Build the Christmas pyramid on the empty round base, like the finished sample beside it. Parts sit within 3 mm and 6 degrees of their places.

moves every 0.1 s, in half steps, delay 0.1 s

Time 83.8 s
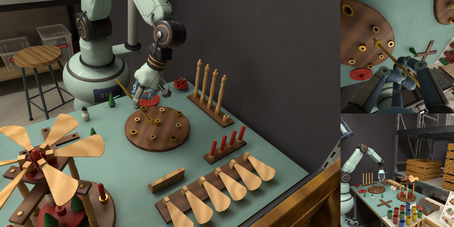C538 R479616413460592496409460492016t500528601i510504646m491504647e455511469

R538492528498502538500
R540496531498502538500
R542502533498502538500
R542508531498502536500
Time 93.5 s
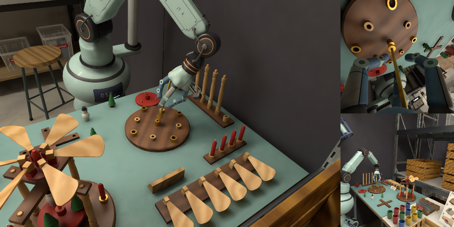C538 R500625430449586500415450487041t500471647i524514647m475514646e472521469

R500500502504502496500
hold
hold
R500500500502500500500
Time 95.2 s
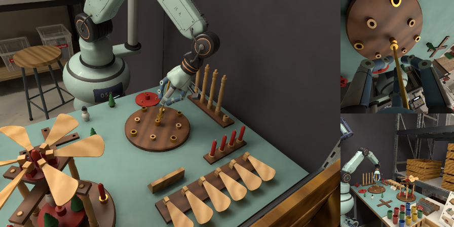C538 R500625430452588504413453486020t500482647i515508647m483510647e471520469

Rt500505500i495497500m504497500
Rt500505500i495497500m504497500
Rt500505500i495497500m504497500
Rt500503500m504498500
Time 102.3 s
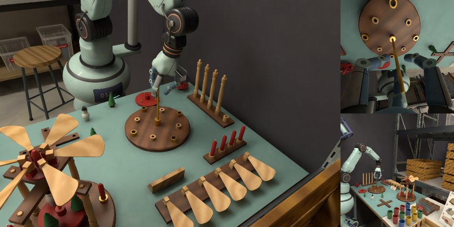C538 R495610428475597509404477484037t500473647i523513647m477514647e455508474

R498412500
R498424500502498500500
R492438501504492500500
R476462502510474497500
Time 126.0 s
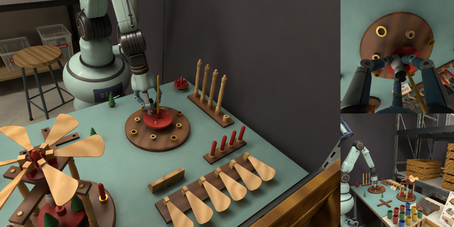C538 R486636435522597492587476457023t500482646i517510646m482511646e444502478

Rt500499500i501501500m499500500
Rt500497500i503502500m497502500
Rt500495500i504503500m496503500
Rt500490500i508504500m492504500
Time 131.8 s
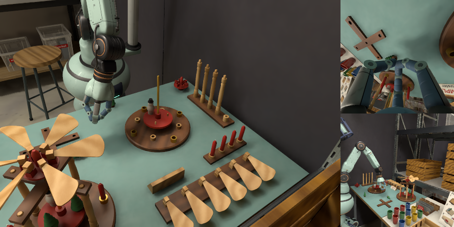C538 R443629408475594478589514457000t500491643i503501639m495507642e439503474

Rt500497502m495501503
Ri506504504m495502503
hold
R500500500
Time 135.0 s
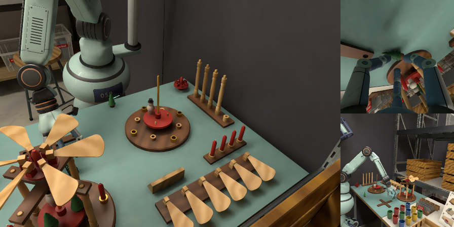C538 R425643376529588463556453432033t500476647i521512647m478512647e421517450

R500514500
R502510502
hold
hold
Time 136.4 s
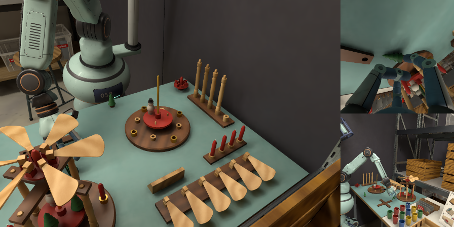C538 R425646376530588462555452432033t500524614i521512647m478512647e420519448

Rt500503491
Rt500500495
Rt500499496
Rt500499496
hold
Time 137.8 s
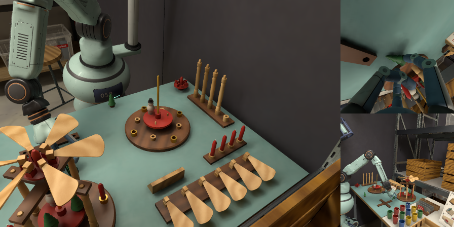C538 R424650375543583463562444446036t500528601i521512647m478512647e414525442

R500522500t500500501
R500516500
R500508498
hold
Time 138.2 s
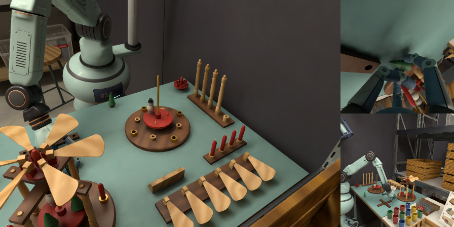C538 R423654375544582463562443447036t500528602i521512647m478512647e413528440

hold
hold
hold
Ri494496500m507496500
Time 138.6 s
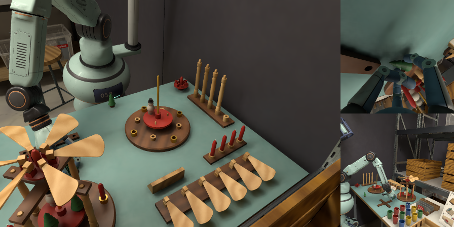C538 R423655375544582463562443447036t500528602i521512647m478512647e413528439

hold
Ri494497500
Ri495498499m504498499
Ri493498499m506498498
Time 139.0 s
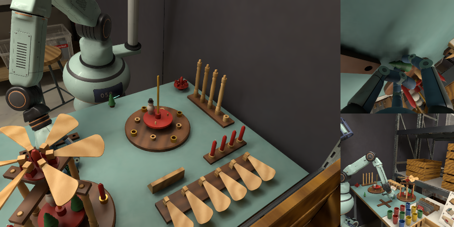C538 R423655375544582463562443447030t500529602i518509647m482510648e413528439

Ri490497497m508497496
Ri488497496m510496495
Ri487496495m512496495
Ri485496494m513498495
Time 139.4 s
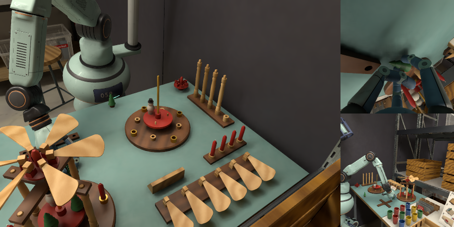C538 R423655375544582463562443447028t500528602i517509648m483508647e413528440

Ri484496492m514499495
hold
hold
R500490500i498500499m502502500
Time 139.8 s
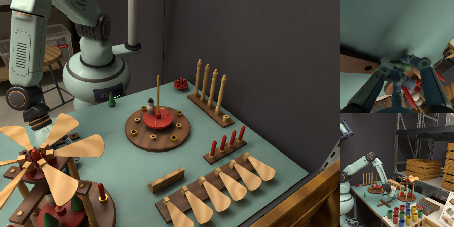C538 R423655375544582463562443447027t500529602i516508647m484508647e413528440

R500478500m503502500
R500474502i496501499m505503500
R500476500i494501498m508503498
R500484500i492501497m510501497
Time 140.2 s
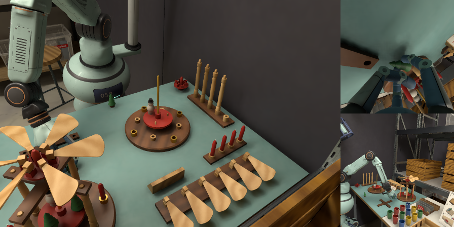C538 R423651375543582463562443447029t500528602i517509647m483510648e413526442

R500490500i490500496m511498495
hold
hold
hold
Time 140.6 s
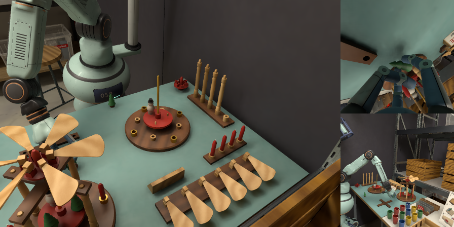C538 R423649375543582463562443447029t500528602i517510647m484511647e414524443

Ri497498499m501497499
Ri495497499m502495499
Ri493496498m503494498
R500498500i491497497m506495497
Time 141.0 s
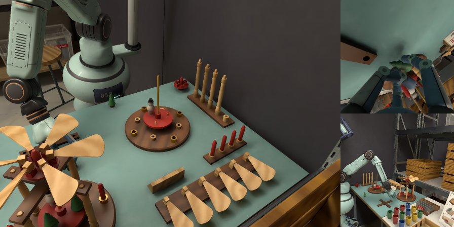C538 R423649375544582463562443447029t500529602i517509647m483509647e414524443

R500490500i490498497m509498497
R502482502502502498500i490500496m512501496
R513480509510508493500
R527478516521516485500
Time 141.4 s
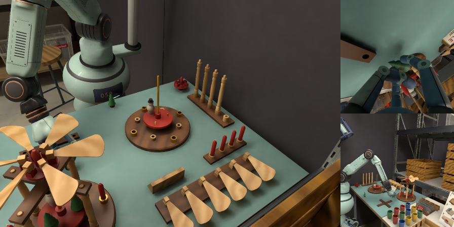C538 R424647375544582463562443446026t500528602i515507647m482506647e414523444

R542476527534526476500i499501499m503503500
R556476536544536469500i498501499m505504499
R564476540552540467500i496501498m506505499
R569478543560542468500i494501498m508504498
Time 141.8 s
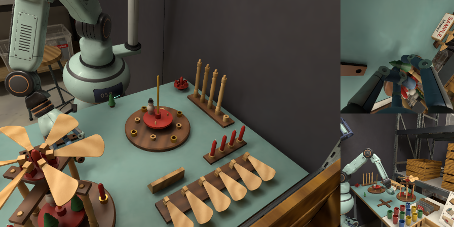C538 R432642381551581473540449424029t500529602i517509647m483509647e417520447

R571476545564542468500i491500497m509502497
R569478543564540472500i488499496m509498496
R569478545568540474500
R571476545570540476500
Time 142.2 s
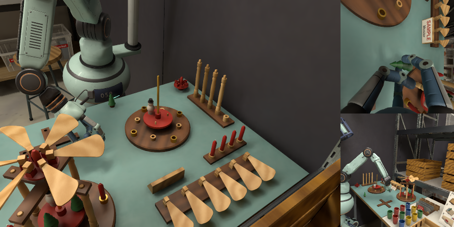C538 R448636390564576491505484401030t500528602i518510647m485513647e420519447

R569476543569538480500
R569478543569536482500
R569480543571534485500
R569478543573532487500
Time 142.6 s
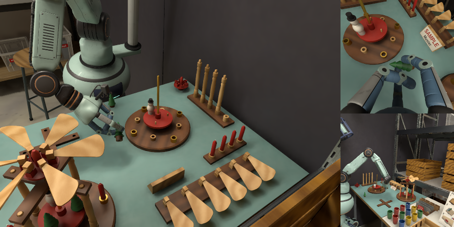C538 R464631401575566508477537410029t500529602i517509647m484512647e425520447

R569478543575528491500
R569480545575526493500
R562484538567522494500
R552486531558516496500
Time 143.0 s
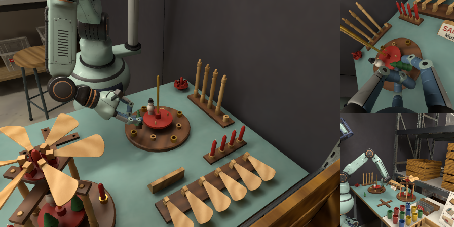C538 R480626410583551523466579449029t500528602i517509647m484512647e430522445

R542488527548512497500
R535494522540510499500
R523500516528506500500
R515506509516504499500
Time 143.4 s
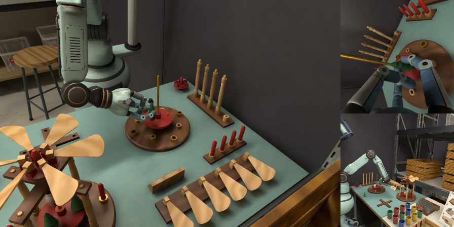C538 R489623417587539531464592485029t500528602i517509647m484512647e434525443

R508512505
R502516500502500500500
R498514498
hold
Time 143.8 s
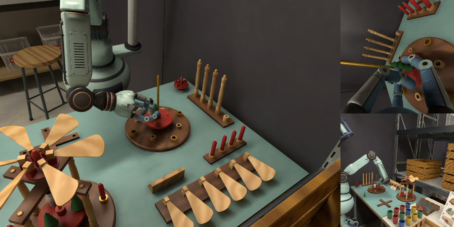C538 R492625418587536533464593493029t500529602i517509647m484512647e435527441

R500502500
hold
hold
hold
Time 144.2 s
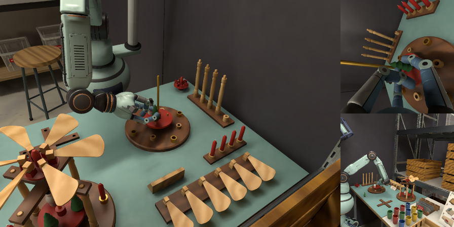C538 R492626418587536533464593493029t500528602i517509647m484512647e435528441

hold
R502506498506500506500
R506510496509500511500
R504510496
R502510500502500502500
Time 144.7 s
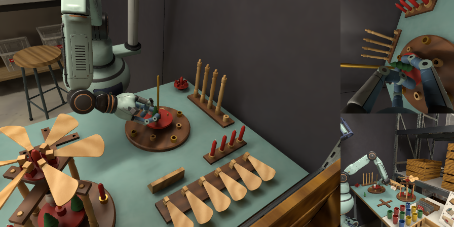C538 R492627418586538534460592496029t500529602i517509647m484512647e436528441

R500510500
R500510500
hold
hold
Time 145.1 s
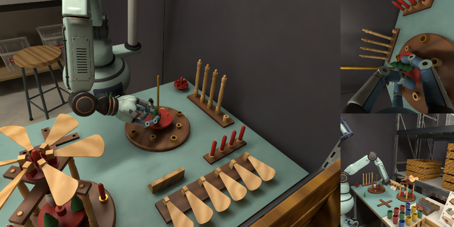C538 R492630417585539535460591497029t500528602i517509647m484512647e436530439

hold
R500502500
R500508500
R500510500
R500508500
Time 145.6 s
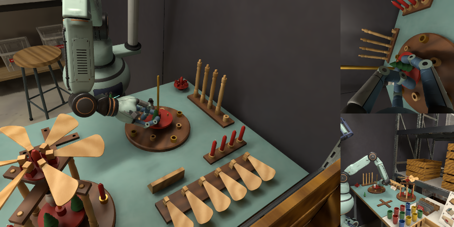C538 R492631417585539535459591497029t500528602i517509647m484512647e436530439

hold
hold
R500502498502500500500
R498504498504500500500
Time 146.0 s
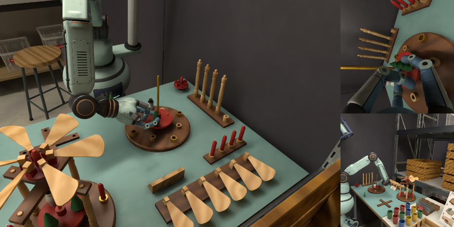C538 R492632417585539535460591497029t500529602i517509647m484512647e436531438

R498504498504500500500
hold
Ri497499499m502495499
Ri496499499m504493498
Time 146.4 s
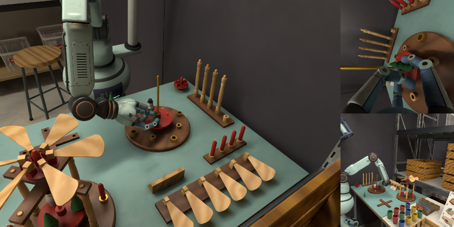C538 R492632417585538535459591499028t500528602i516509647m484511647e436532438

Ri495498499m506492498
Ri493499498m508494497
Ri492500498m510498497
Ri490501497m511502496
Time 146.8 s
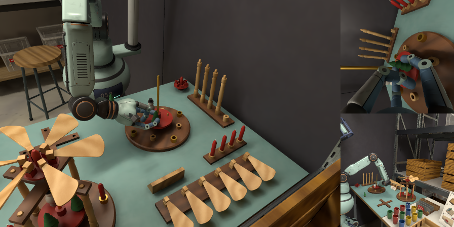C538 R492632417585538535459591499026t500529602i517507647m483505647e436532438

hold
hold
Ri497501498m501505499
Ri504503500m491507500
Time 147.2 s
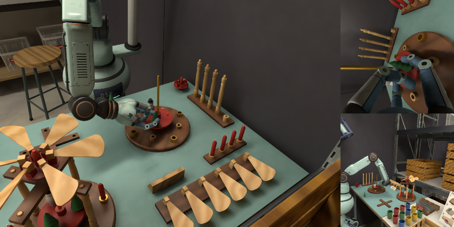C538 R492632417585538535459591499026t500528602i517508647m484506647e436532438

Ri506505499m492506498
Ri509506500m491505498
Ri504502500m495502500
Ri500500501m500500501
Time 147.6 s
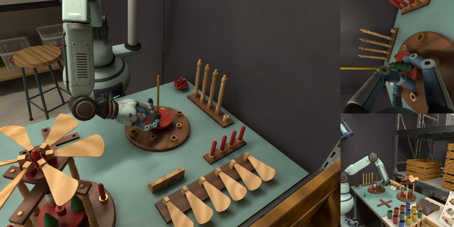C538 R492632417585538535459591499037t500528602i521512647m477512645e436532438

Ri498499500m503499502
Ri498499500m504499501
hold
hold
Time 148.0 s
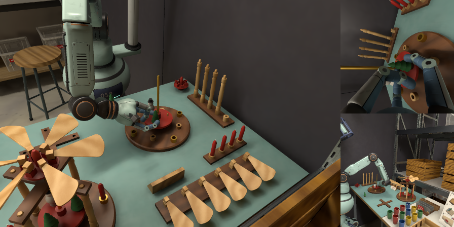C538 R492632417585538535459591499037t500529602i522512647m477513647e436532438

hold
R486494495
R471486488
R455480481
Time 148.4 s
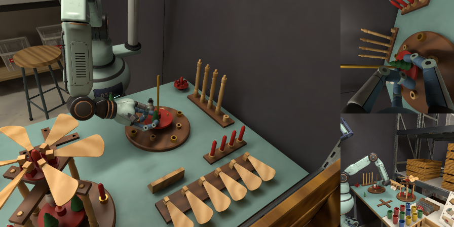C538 R490631416585538535459591499036t500528602i522512647m478512647e436532438

R447476479
R459478489
R475482508498498502500
R472486534494492506500
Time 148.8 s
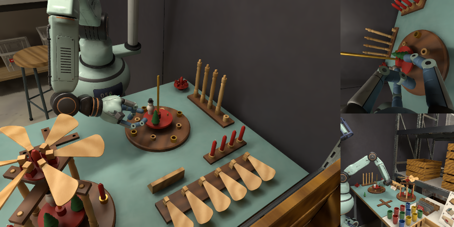C538 R481627414585538535459591499036t500529602i522512647m478512647e430530438

R456488555487488509500
R439494580485484511500
R428498598483480513500
R421500607481476515500
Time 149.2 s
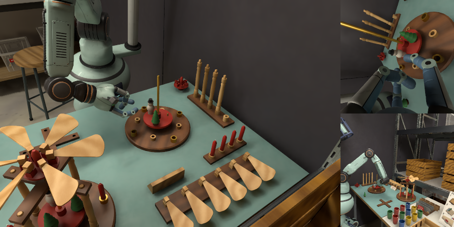C538 R470625427579547539454588487036t500528602i522512647m478512647e427521445

R421502607483474515500
R427502602485476515500
R434502590487476513500
R447504573491480509500
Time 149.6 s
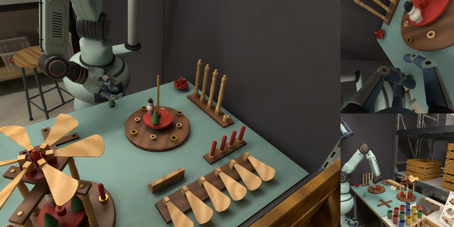C538 R454626450567560543449580468036t500529602i522512647m478512647e424510458

R456506557494484508500
R467508540496488506500
R480510527498490504500
R491512513
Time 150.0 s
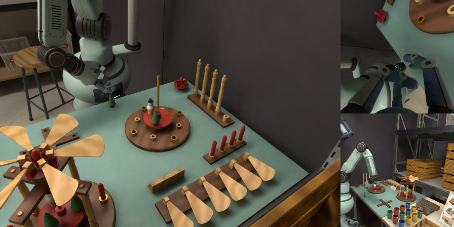C538 R445627461559565547449576459036t500528602i522512647m478512647e422506464

R498514504500498502500
R500512500
R500508500
hold
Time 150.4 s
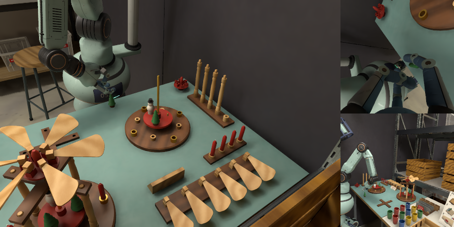C538 R444630462558566548449575458036t500528602i522512647m478512647e422507462

hold
hold
R498508498
R496520498
R494536496500500502500
